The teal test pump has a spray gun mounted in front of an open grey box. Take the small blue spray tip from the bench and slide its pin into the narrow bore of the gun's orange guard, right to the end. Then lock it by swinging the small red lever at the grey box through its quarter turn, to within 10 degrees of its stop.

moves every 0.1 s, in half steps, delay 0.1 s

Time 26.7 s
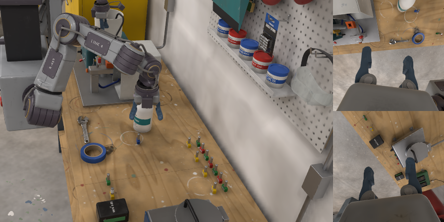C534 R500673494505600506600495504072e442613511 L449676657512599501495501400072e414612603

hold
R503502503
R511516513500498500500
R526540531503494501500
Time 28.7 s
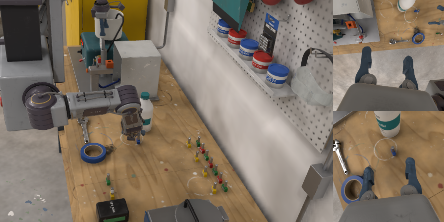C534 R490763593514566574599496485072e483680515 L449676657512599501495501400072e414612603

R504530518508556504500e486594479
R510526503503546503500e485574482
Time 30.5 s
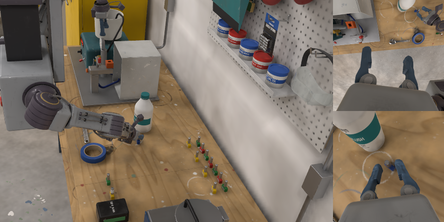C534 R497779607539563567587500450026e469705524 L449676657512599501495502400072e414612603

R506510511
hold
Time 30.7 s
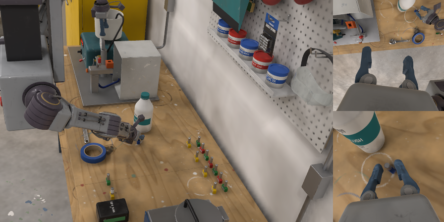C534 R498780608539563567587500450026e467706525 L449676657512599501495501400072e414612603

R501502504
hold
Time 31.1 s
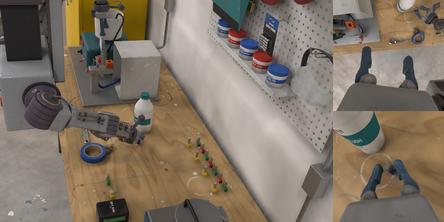C534 R498781609539563567587500450026e467706526 L449676657512599501495501400072e414612603

R500500500500500500474
hold
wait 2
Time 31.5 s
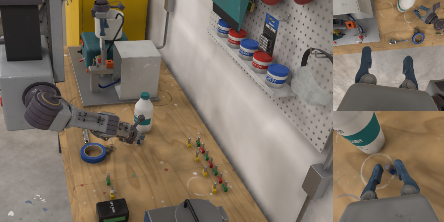C534 R498781609539563567587500450025e467706526 L449676657512599501495501400072e414612603

hold
hold
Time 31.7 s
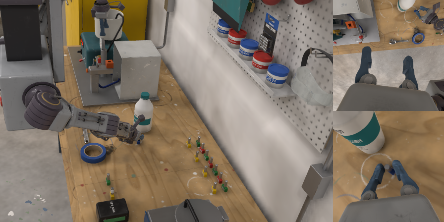C534 R498781609539563567587500450012e467706526 L449676657512599501495501400072e414612603

hold
hold
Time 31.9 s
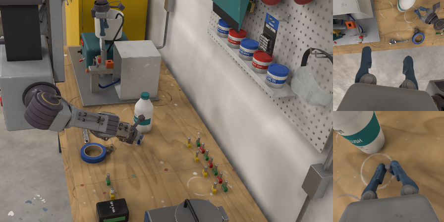C534 R498781609539563567587500450010e467706526 L449676657512599501495501400072e414612603

hold
hold
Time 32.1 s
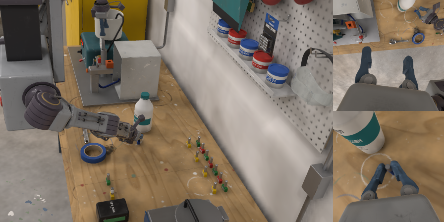C534 R498781609539563567587500450010e467706526 L449676657512599501495501400072e414612603

hold
hold
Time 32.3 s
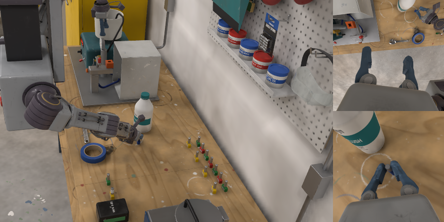C534 R498781609539563567587500450010e467706526 L449676657512599501495501400072e414612603

R500492500 L499508498497498499500
R498478501 L499522496494496496500
R493452505506506506500 L497554492481492488500
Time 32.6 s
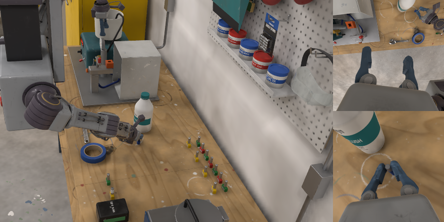C534 R498780609539563567587500450010e468705525 L449677657513599500495501400072e414612603

R484426510513510514500 L497584491469486479500
R474412517529520528500 L492604490459482474500
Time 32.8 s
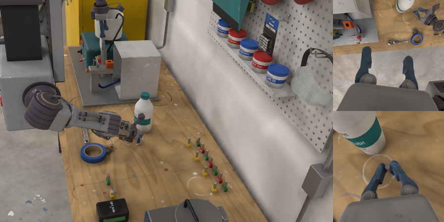C534 R497776609539563567586502448010e471703523 L449681656516599495497496400072e414612607

R465410523540528543500 L489606491454480471500
R460420526548534553500 L487602492453480474500
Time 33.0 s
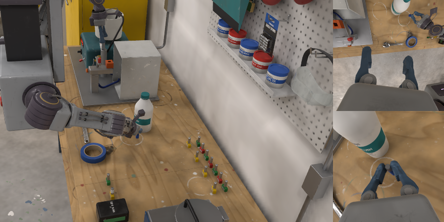C534 R495769610538560570582513444010e474701520 L449690656524596485501484401072e413614615

R457428530552534558500 L487594494453480474491e478542613
R457436530553534562500 L489586493454480476500
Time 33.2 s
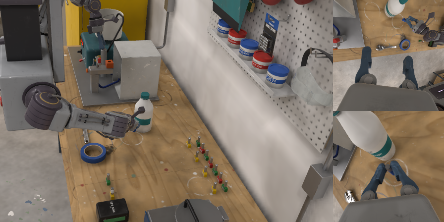C534 R491763612536557574573533440010e475702517 L448698655532591473505470405072e411617625

R455442530552532565500 L489580493454482478484
R453448529551530567500 L491574493455484480500
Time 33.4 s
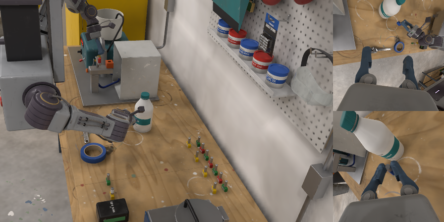C534 R488758615534551579560553440010e475704515 L447705654540584464508458410066e409621634

R452452532551528569500 L492570494454486482486
R452456532550524572500 L493566492454486482500
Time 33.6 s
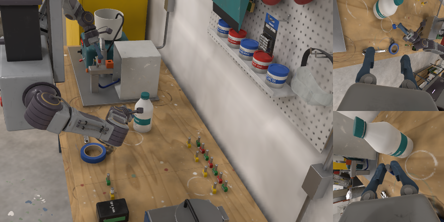C534 R484753617531546583543571444010e473708513 L446711654546577455509446416055e406627643

R452458532548522572500 L495564491454486484500
R449460530546520573500 L500560487454488484500
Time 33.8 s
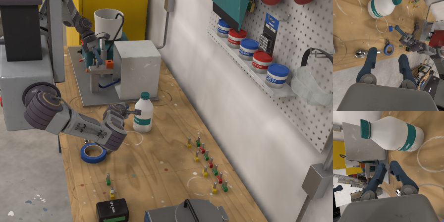C534 R480750620529541587524585452010e471711513 L446717653551568447509435425049e402635650

R447462531544518574500 L501556485453490487491
R444462534545516575500 L506554481453492487500
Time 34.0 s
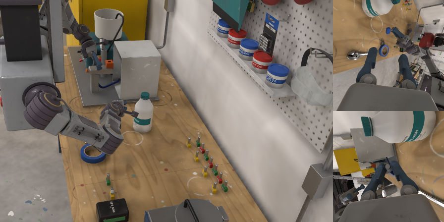C534 R476747622526535590503593463010e468715513 L446722652555558440508425434047e397644656

R442462535543514574500 L510548475453492487500
R444464534539510571500 L517542471457494487500
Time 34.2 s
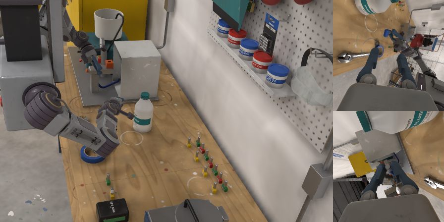C534 R471743625523529593481595475010e464718514 L446726650558547434506416445040e393653660

R449468530532508563500e446536514 L521534469463494490500
R459476523525504548500e449530511 L521522474472496493500
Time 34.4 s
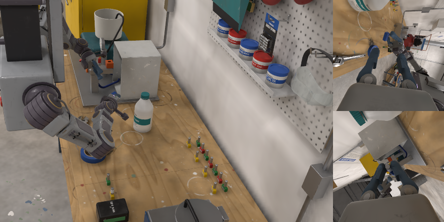C534 R467741628521523595462591486010e459721515 L448729647561537430504410456040e389662662

R472484516516502533500e458524508 L517512481482498496500
R484490510510502518500e470516504
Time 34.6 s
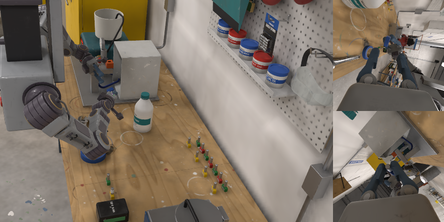C534 R463739630519519596450586493010e456723516 L449731645562530428503407464040e387666663

Re480512503 L507502495496500499500
hold
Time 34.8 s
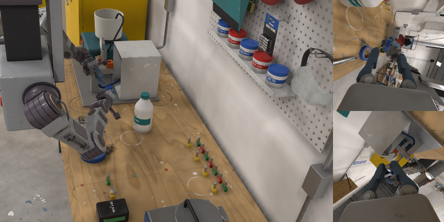C534 R462738630518518597446584495010e454724516 L450732645563528427502406466040e386668663

hold
hold
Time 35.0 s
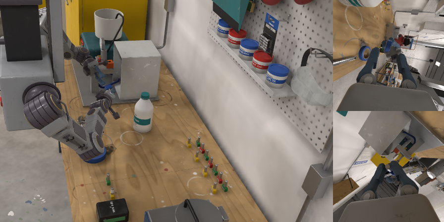C534 R462738630519517597445584496010e453725516 L450732644563527427502406467040e386668663

R500500500
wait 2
L504502494
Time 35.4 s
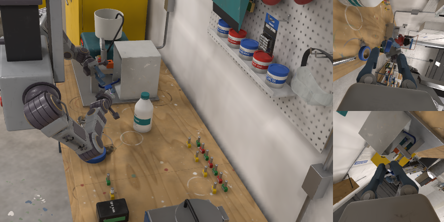C534 R462738630519517597445584496010e453725516 L451732644563527427502406467040e386668663

L509504489502500499492
L516508478503500497500
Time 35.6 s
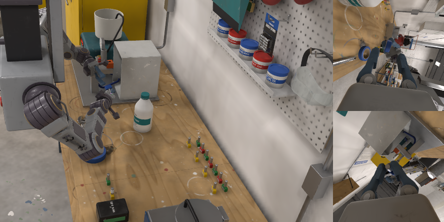C534 R462738630519517597445584496010e453725516 L451732644563527427502406466039e386668663

L523512469503502497487
L528514465503502497500
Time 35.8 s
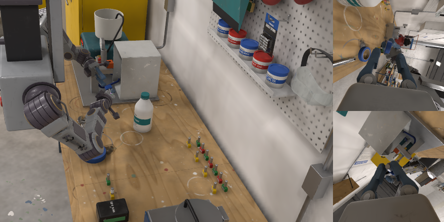C534 R462738630519517597445584496010e453725516 L453733641563527427501406466027e388668663

L530514464
L526512470
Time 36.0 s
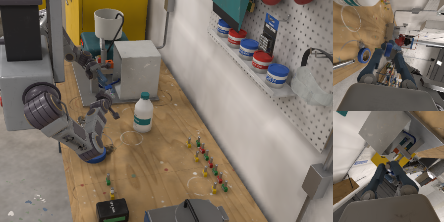C534 R462738630519517597445584496010e453725516 L455734638562527427500406465026e389669663

L519510476502500499500
L512506485
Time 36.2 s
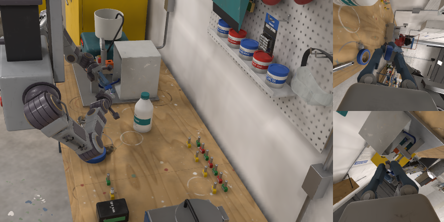C534 R462738630519517597445584496010e453725516 L457735636562527427500406465026e391669663

hold
hold
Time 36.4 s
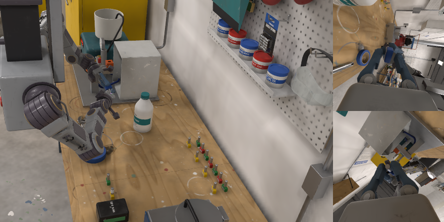C534 R462738630519517597445584496010e453725516 L458735635562528427500407464026e392669663

hold
hold
L500500500500500500473
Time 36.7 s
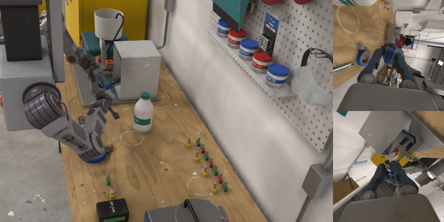C534 R462738630519517597445584496010e453725516 L458735635563528427500407464026e392669663

hold
hold
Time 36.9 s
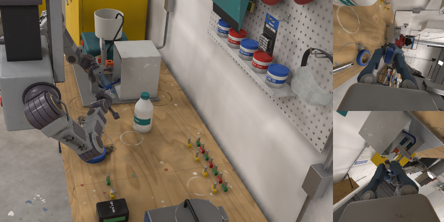C534 R462738630519517597445584496010e453725516 L458735635562528427500407464019e392669663

hold
hold
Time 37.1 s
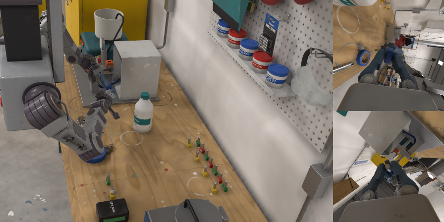C534 R462738630519517597445584496010e453725516 L458735635562528427500407464013e392669663

hold
hold
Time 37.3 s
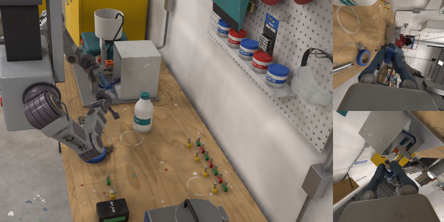C534 R462738630519517597445584496010e453725516 L458735635562528427500407464013e392669663

hold
hold
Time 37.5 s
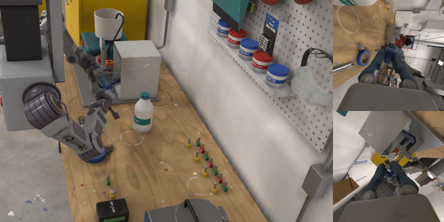C534 R462738630519517597445584496010e453725516 L458735635562528427500407464012e392669663

hold
R500500500500500500514
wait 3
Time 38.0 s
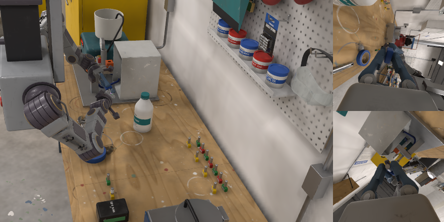C534 R462738630519517597445584496010e453725516 L458735635562528427500407464012e392669663

hold
hold
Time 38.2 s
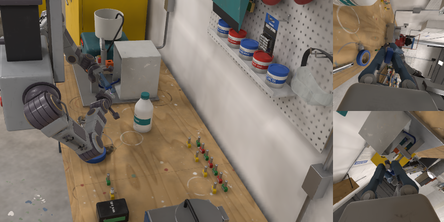C534 R462738630519517597445584496021e453725516 L458735635562528427500407464012e392669663

hold
hold
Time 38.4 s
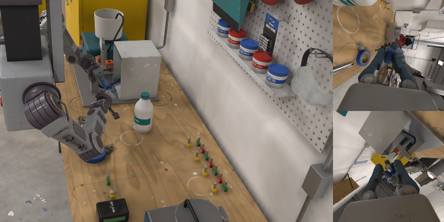C534 R462738630519517597445584496024e453725516 L458735635562528427500407464012e392669663

R499500498500500500512 L498498505
R500500494 L494496513
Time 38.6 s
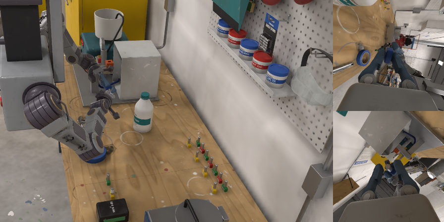C534 R462738630519517597445584496028e453725516 L458735635562528427500407464012e392669663

R499500484 L486490534503500501500
R499498473 L479482560508500504500e489480498
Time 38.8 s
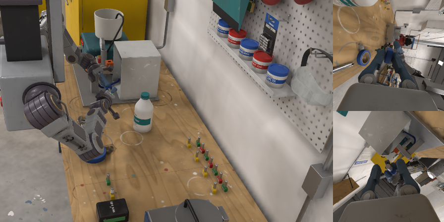C534 R462738629519517597445584496036e453725515 L457735637562528427500407464012e391669663

R498498463 L477476586520498510500
R500498458 L480472608534498518500
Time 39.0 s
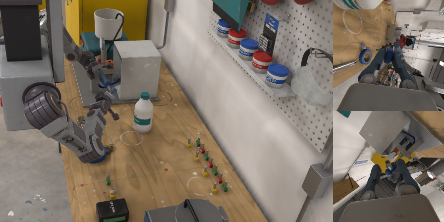C534 R462738627519517597445584496036e454726512 L455733644562532429502408460012e390666663

R500498456 L485470622546498524500
R498496458 L490466630554500528500e521420482
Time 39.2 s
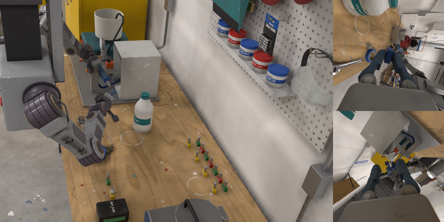C534 R462737623519518597445584496036e455727508 L453731653560544433508414450012e391660662

R500498462 L493464632557500529500e523426480
R500498464 L495464633557500531500e526434478
